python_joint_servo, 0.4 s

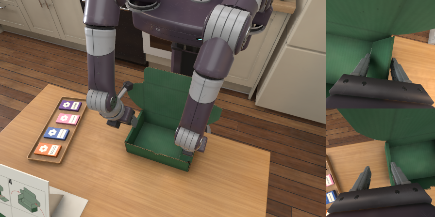R joints -9 58 23 73 5 49 3, 417 -115 91, -39 1 -92, -2 100 2, 58. L joints -8 68 20 70 3 48 7, 396 131 40, -45 2 -89, -1 100 3, 58. Torso joints 866. Base. Camera 813 163 741, -59 -21 -78, -35 94 1
right.servo_j([-0.160, 1.007, 0.404, 1.267, 0.095, 0.855, 0.056])
right.gripper.move(0.058)
left.servo_j([-0.145, 1.186, 0.353, 1.223, 0.054, 0.841, 0.122])
left.gripper.move(0.058)
torso.move(0.866)
base.move(0.000, 0.000, 0.000)

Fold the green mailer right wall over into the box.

right.servo_j([-0.167, 1.022, 0.404, 1.257, 0.079, 0.848, 0.083])
left.servo_j([-0.146, 1.207, 0.349, 1.206, 0.035, 0.845, 0.143])
